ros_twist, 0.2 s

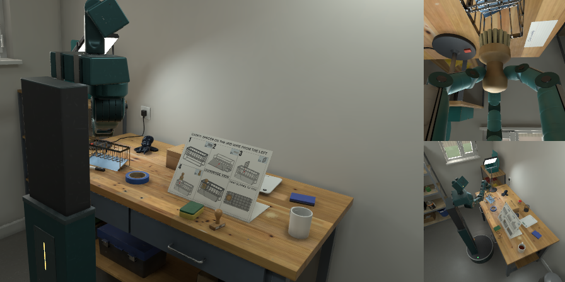R 455 555 211, 2 61 -79, -86 42 31, 28, tips 0 -21 152, 20 11 152, -19 11 152. Base. Camera -717 -979 704, 79 54 -28, 58 -81 7

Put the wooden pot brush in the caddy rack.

twist: {linear: {x: -0.006, y: 0.004, z: -0.002}, angular: {x: 0.00, y: 0.00, z: 0.00}}
gripper: {position: 0.013}
thumb: {thumb_x: 0.000, thumb_y: 0.000, thumb_z: 0.000}
index: {index_x: 0.000, index_y: 0.000, index_z: 0.000}
middle: {middle_x: 0.000, middle_y: 0.000, middle_z: 0.000}
cmd_vel: {linear: {x: 0.000, y: 0.000}, angular: {z: 0.00}}
